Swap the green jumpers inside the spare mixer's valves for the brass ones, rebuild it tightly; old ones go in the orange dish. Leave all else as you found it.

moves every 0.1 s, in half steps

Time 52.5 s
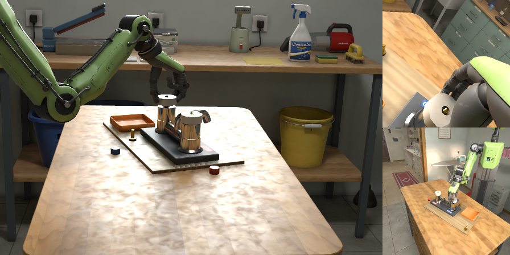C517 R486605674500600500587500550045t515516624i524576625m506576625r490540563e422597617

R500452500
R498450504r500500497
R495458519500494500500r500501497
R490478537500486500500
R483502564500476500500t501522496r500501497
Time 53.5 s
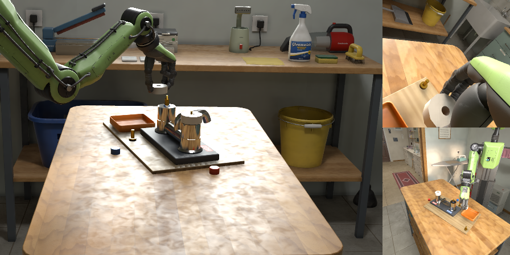C517 R478606703500600500564500577045t515516624i524575625m506576625r490542556e419590636

R474552591502476499500
R474554591500478500500
R475558590500480500500
R476560587502482499500
R477562582502486499500
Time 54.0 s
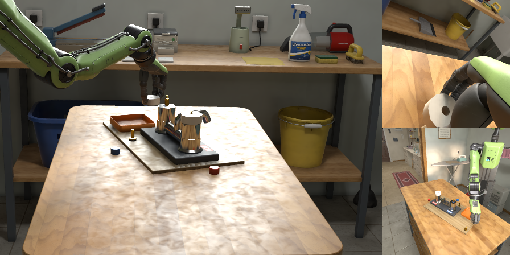C517 R472621726500600500549500587045t515516624i524575625m506576625r490542556e416583647

R480564571502490499500
R487560548
R493550523t501517497i499491498m500492498
R498528508t500506500i500497500m500497500
R499512503t500499500i500501500m500501500
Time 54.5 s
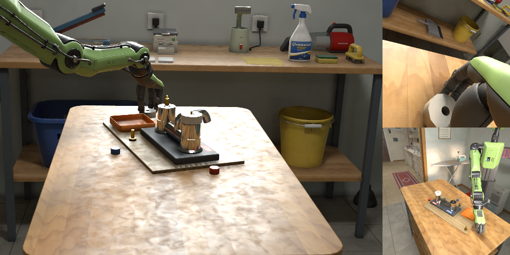C517 R469633735500600500546500589046t515515624i524576625m506576625r490542556e418574653

Rt500498500i500502500m500502500
Rt500497500i500503500m500503500
Rt500496500i500504500m500504500
Rt500495500i500507500m500506500r500499504
Rt500497500r500499505
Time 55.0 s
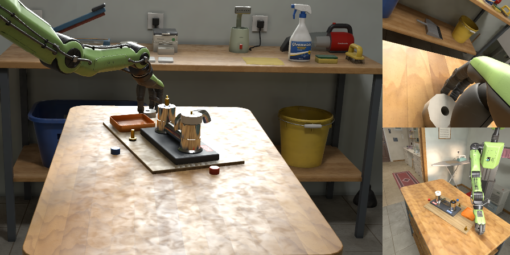C517 R469633735500600500546500589058t515510624i524582626m506582625r490542558e418574653

Rr500499505
Ri499501500r500499506
Rr500499505
hold
Rr500500502
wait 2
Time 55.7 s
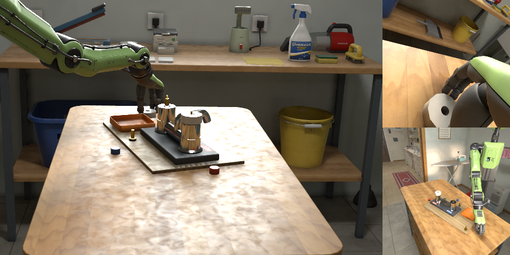C517 R469633735500600500546500589061t515509624i523584625m506584625r490540566e418574653

R500468496t500502500i500499500m500499500
R503438486t500509500i500496500m500495500r500500498
R511422460500504500500t500503500i500499500m500498500r500499500
R517428431498508501500t501511499i500494500m500494499r500500498
R524436408500516500500t500498500i501500500m500501500r500500501
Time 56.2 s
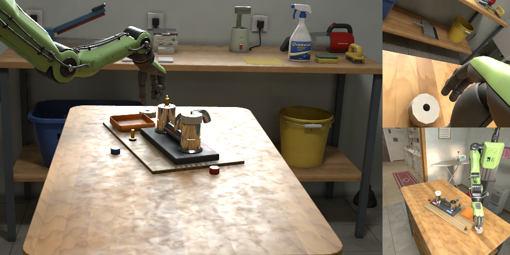C517 R471619727500600500548500588051t515515624i523581626m506580625r490540565e416581649

R527446399500520500500t500497500
R528456396498524501500i500502500
R530458395498526501500
R531462394498530501500
R530466392498532501500
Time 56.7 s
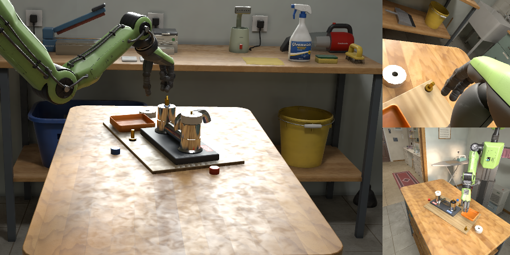C517 R478607701500600501566499575055t515512624i524582626m506582625r490540566e418591635

R531468390498536501500
R532470391500538500500
R529474405500534500500
R522480425498528501500
R515488456498518501500
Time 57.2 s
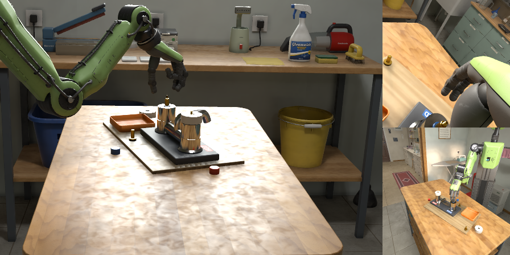C517 R485599676500600501585500552055t515512624i524582626m506582625r490540566e424595621

hold
hold
hold
R499532498
R499560498500498500500
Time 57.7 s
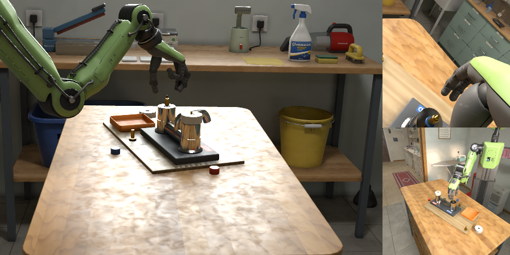C517 R486601674500600500587500549055t515512624i524582626m506582625r490540566e424595619

R499570498
R501558502t500505500i500496500m500496500
R501536502t500506500i500495500m500495500
R500514500i500495500m500495500
R500502500t500504500i500495500m500495500
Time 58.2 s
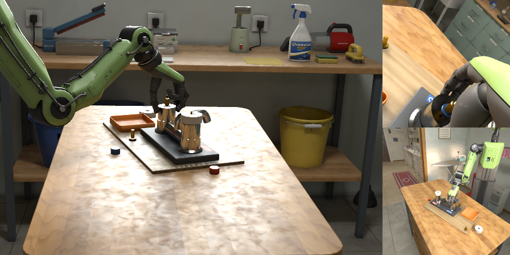C517 R486613674500600500587500550046t515517624i524577626m506577625r490540566e420599615

Rt500499500i500499500m500495500
Rt500504499i500498499m500498499
Rt501513498i499495499m500496498r500500498
Rt501522496i499491499m500493498r500500497
Rt501522496i499490499m500491498
R500496500t501521495i499488498m500489497r500500497
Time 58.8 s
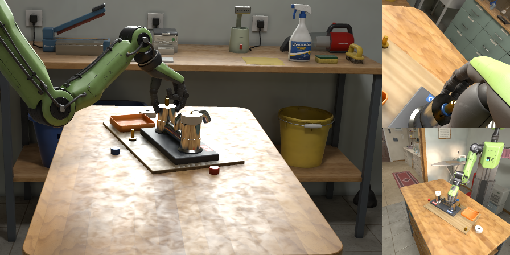C517 R486613674500600500587500550042t515519624i524576625m506576625r490540563e420599615

R500482500t502521495r500500497
R500462500
R500444500r500500497
R500436500
R500428500500502500500
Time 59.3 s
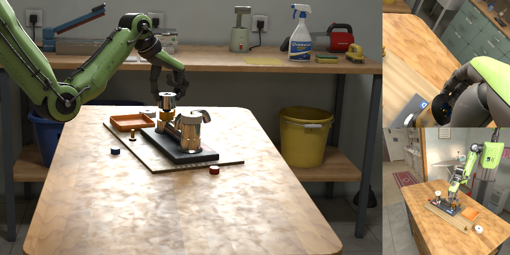C517 R486603674500600500587500550042t515519624i524575625m507576625r490540559e423596618

R497426499r500501498
R486440497500498500500
R471464494500496500500
R448498487500492500500r500501499
R430528482498488501500
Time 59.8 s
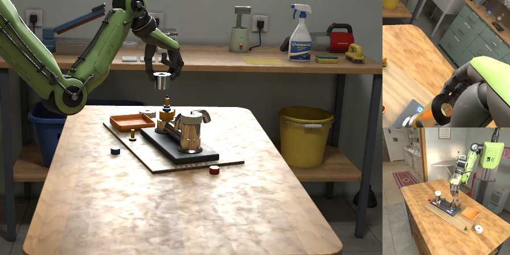C517 R481591672501600501585499552042t515519624i524575625m507576625r490542557e425594621

R422550480498486501500
R420560481500486500500r500501499
R421568483500484500500
R424570483500484500500
R427572484500484500500
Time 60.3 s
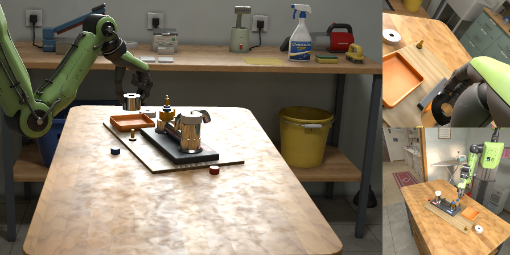C517 R461607667501600500578499563042t515519624i524575625m507576625r490543556e404607611

R429574483498484501500
R434576484499486503500
R442574486501488502500
R460564492500492500500
R479550496t501516497i499491498m500492498
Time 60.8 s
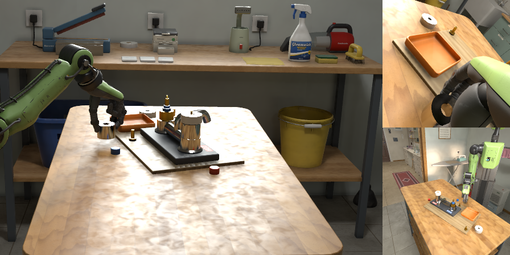C517 R445626663500600500570500572042t515519624i524575625m507576625r490543556e382612601

R493528500500498500500t500505500i500497500m500497500
R498512501t500499500i500501500m500501500
Rt500498500i500502500m500502500
Rt500498500i500504500m500504500
R500500500t500497500i500504500m500504500
Rt500495500i500504500m500504500r500498504
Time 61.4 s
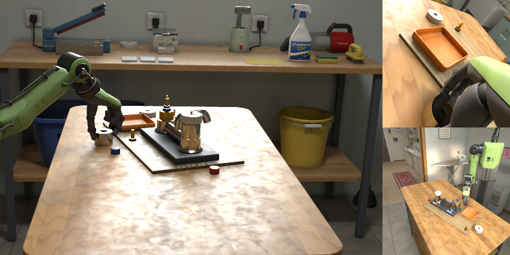C517 R444630663500600500569500572049t515515624i524579625m507579625r490543556e380612600

Rt500496500r500499505
R500494500t500501500i499500500m499500500r500498510
R500468500t500509500i499496500m500496500r500499506
R505436501t500503500m500497500r500499505
R527416507500506500500t500506500m500497500r500500501
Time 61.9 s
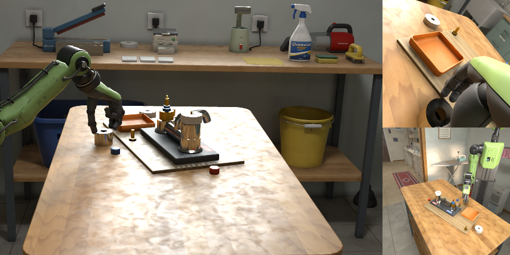C517 R444623663500600500569500572046t515518625i523578625m506579625r490540565e383612602

R553412514500512500500t500498500m500499500r500500501
R575420520500516500500
R586430522498518501500
R592440524498520501500
R596446523500522500500
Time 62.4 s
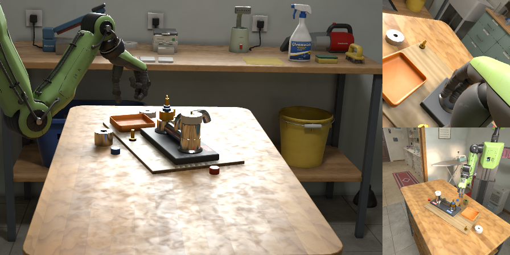C517 R463603668500600500579500562047t515516625i523578625m506578625r490540566e409605614

R599458524502520499500
R599470524502518499500
R581492518500514500500
R557512512499508498500
R526516505
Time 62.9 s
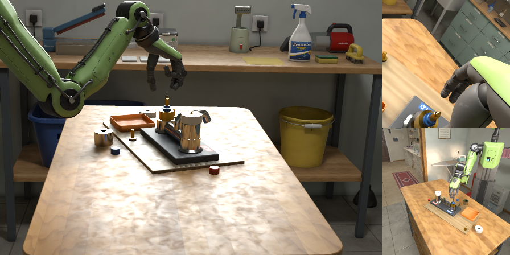C517 R485598674499600500587501550047t515516625i523578625m506578625r490540566e425595620

R507506500
R500500500
hold
R500506500503502501500
R502524499509514504500
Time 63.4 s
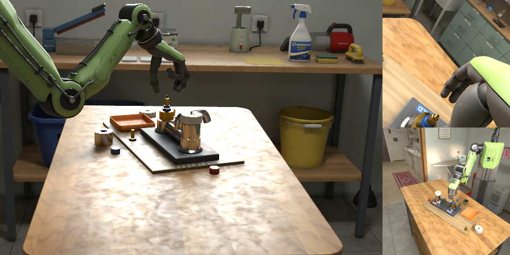C517 R486599674500600500587500549047t515516625i523578625m506578625r490540566e425595619

R501544497514524508500
R500560496517528508500
R501564495520528506500t500504500i500496500m500496500
R501560495522530505500t500505500i500495500m500495500
R500546496522528505500t500505500i500495500m500495500
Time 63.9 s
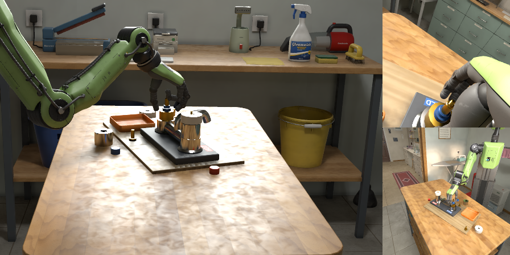C517 R486613673495598517596500527041t515519625i523574625m506575625r490540566e419601612

R499524498t500505500i500495500m500495500
R500508500503502501500t500504500i500495500m500495500
Rt500500499i500499500m500499500
Rt501513497i500494499m500495498r500500499
R498500501496494500500t502528492i499488497m500489496r500500497
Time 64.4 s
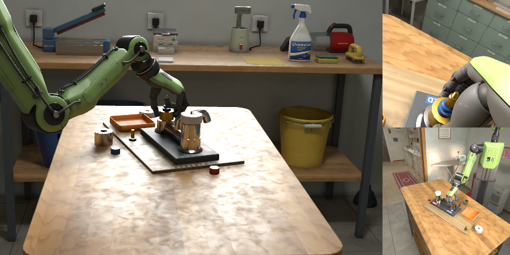C517 R486616673495597522598500521034t515521624i524571626m506571625r490540566e417602610

R499500503490488499500t504537487i498483495m499484494
R500500504480472494500m499484494r500500497
R500500507472458489500t502535486i498481494m499482493r500500497
R498500508467448485500
R496502509468444482500t498535486m501484494r500500497
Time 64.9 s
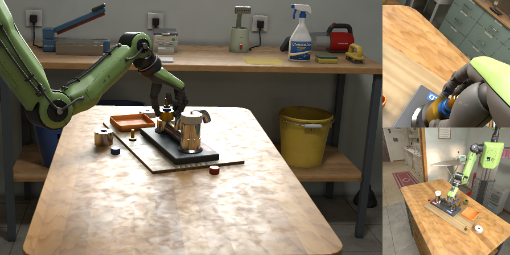C517 R486616673499600503588499547030t522524624i523570625m505568624r490540561e419600613

R494502509469442479500t494535486m501486494
R491504508472444477500r500501497
R490506506473446475500t491535486r500501497
R491506505476446472500
R492508502477450470500t491535486r500501498
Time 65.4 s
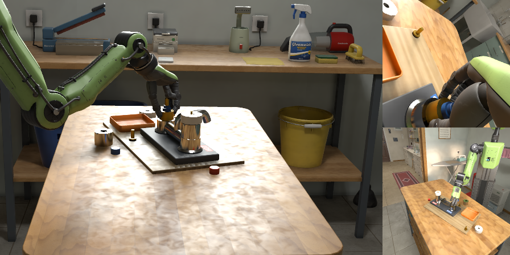C517 R486616674525595484556499583029t519524624i525569625m505568625r490541557e416601615

R494508501481456469500
R497508499489474481500
R497508499492488491500t501536485i496483495m500484493r500501499
R499510498
hold
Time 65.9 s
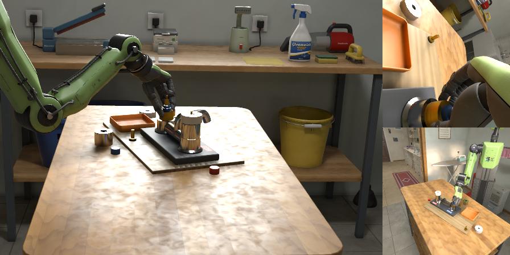C517 R486615675541590484538499593029t518521625i523565624m506566625r489544555e412603615

R500510493499500498500t500530491i499490497m499490495
R501510495501504502500t500511498i500497499m500497499
R501510495501510506500t500499500i500501500m500501500
R503510493504514510500t500499500i500503500m501503500
R503510493505518511500t501498500i500504501m500504500
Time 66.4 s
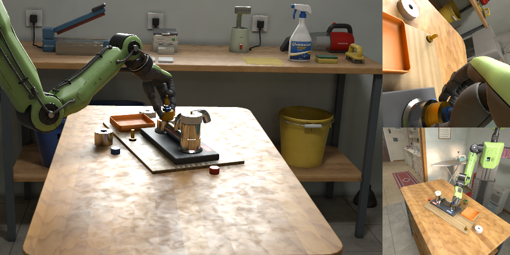C517 R485615675537591483542499591034t518519625i523567624m506568625r489544554e413602615

R505510492507522515500t501497500i500505501m500504500
R506510491509526518500t499490499i500513501m500512500r500499504
R506510491511530519500t498493499i500510500r501496507
R504506495514532519500t497496500i500508500r501498508
R504498500515532517500r501498508
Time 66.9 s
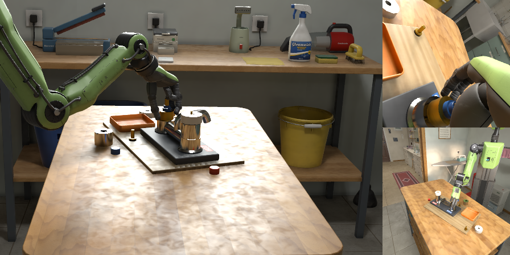C517 R486617674519597485562500579054t516511624i524580625m506581625r490540561e417601615

R503498501514532515500t499501500r500500505
R503498501516532514500
R503498498517532513500
R503500498517532513500
R504500502516528511500
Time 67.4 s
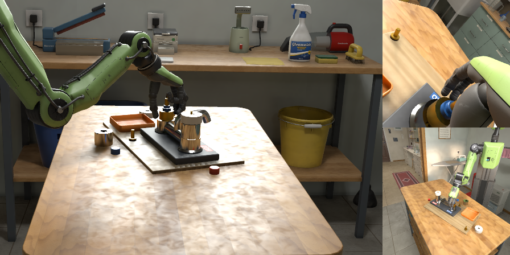C517 R486616674503600496581500558054t515512624i524581625m506581625r490540566e419600615

R511500538510510508500
R519500566504492502500
R516500537500494500500
R508500483499506498500t499503500
R512500451500516500500t499503500
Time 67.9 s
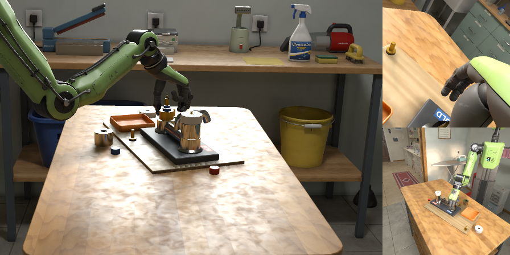C517 R489616681500600500584500554055t520511624i524581625m506581625r490540566e421597619

R523500446500518500500t494502500
R536502455499518498500t491504500
R538504467499514498500t490509500
R509504476500508500500t494510500
R473500483500500500500t498506500
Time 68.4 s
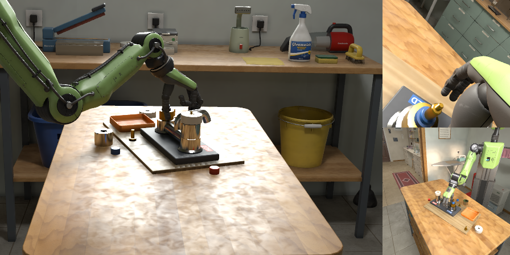C517 R495617670500600500591500542053t512514624i524581625m506581625r490540566e424597613

R452498506500490500500t502500500
R454498528500482500500t503498500
R473500528500484500500t503497500
hold
hold
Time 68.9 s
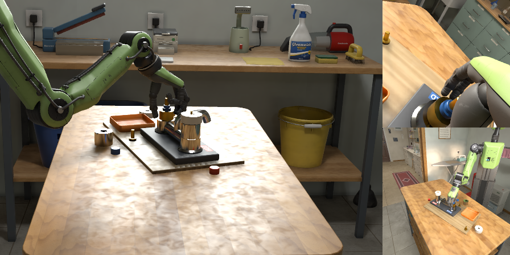C517 R486616674500600500586500551053t515513624i524581625m506581625r490540566e419600614

hold
R509500506
R523500511500502500500
R537500499500508500500
R546500483500514500500
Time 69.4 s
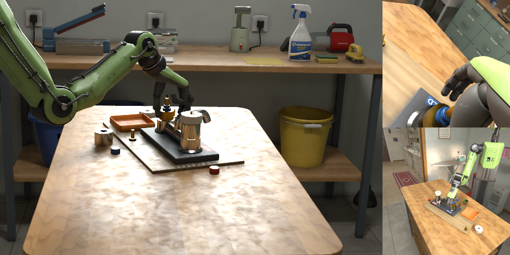C517 R490616675500600500587500549059t516507624i524581625m506581625r490540566e422598615

R550500490500512500500t499506500
R549500515502504499500t499510500
R531500540502494499500t502512500
R510498555502488499500t506512500
R480498552500484500500t511510501
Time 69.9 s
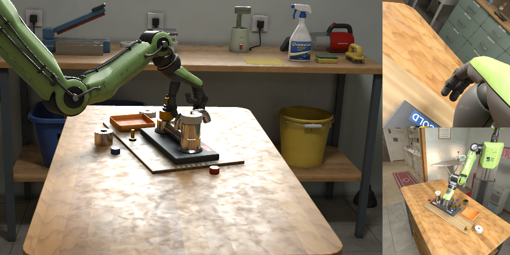C517 R499616679500600500587500549050t506516623i524581625m506581625r490540566e427593620

R457500538500484500500t513503501
R448502506500490500500t511496501
R453502477t507493501
R474500457502506499500t500493500
R496502448500514500500t495492500
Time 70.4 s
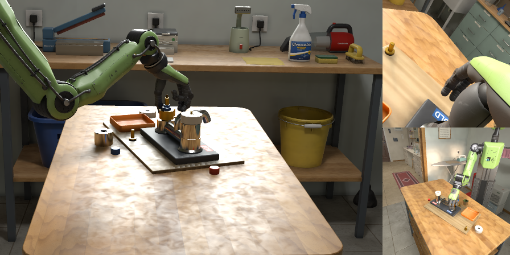C517 R489616680500600500584500554049t524517624i524581625m506581625r490540566e421597619

R520502452500518500500t492493500
R541502463498518501500t491495500
R553502487t490502500
R552500515t491508500
R533500543502494499500t494511500
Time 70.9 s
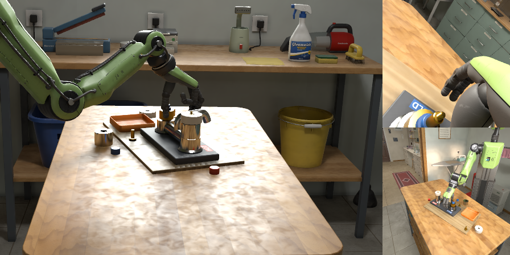C517 R497616674499600500590501544063t511504624i524581625m506581625r490540566e426595616

R510500555502486499500t500512501
R482500551501484497500t507511501
R460500538502484499500t511506502
R448502511500490500500t512498501
R449504482t512491502
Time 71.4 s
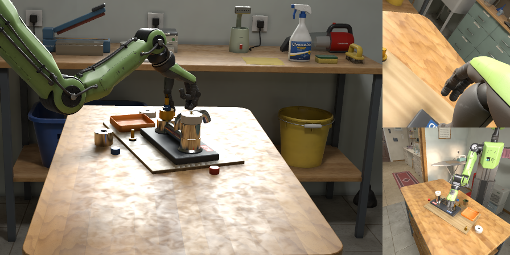C517 R493615684500600500583500555040t512526623i524581625m506581625r490540566e424594623

R468504456500506500500t508487501
R493502443500514500500t502485501
R521502447500518500500t496486500
R542502461500518500500t494490500
R551504488498512501500t493498500
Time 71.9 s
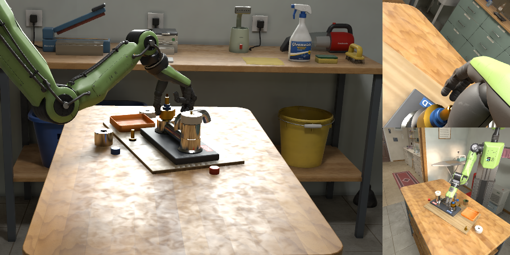C517 R492615673500600500589500546063t524503624i524581625m506581625r490540566e423597615

R549502515t492505500
R535502542502494499500t492510500
R514500557501486497500t498514500
R485500556502484499500t507513501
R461500543502484499500t514511502
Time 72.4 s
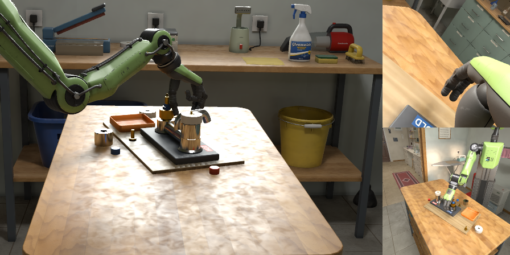C517 R498615681500600500586500552050t499516622i524581625m506581625r490540566e427592622

R446502512500490500500t515502502
R450504479500498500500t514493502
R471504452500508500500t510490501
R491502442500514500500t505488501
R491502454t499489501
